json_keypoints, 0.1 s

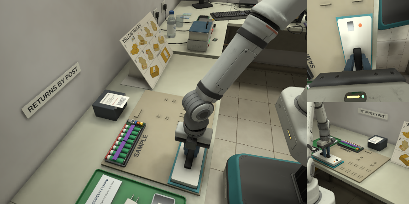R 507 246 805, 0 0 -100, -99 11 0, 23. Base. Camera 515 664 1408, 20 -72 -66, -97 -23 -5
{"arm": {"points": [506.5, 246.6, 925.2, 528.0, 244.2, 805.3, 485.4, 248.8, 805.2]}, "base": [0.0, 0.0, 0.000]}

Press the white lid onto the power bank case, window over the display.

{"arm": {"points": [506.6, 246.8, 918.1, 523.5, 244.7, 798.1, 489.9, 248.3, 798.0]}}
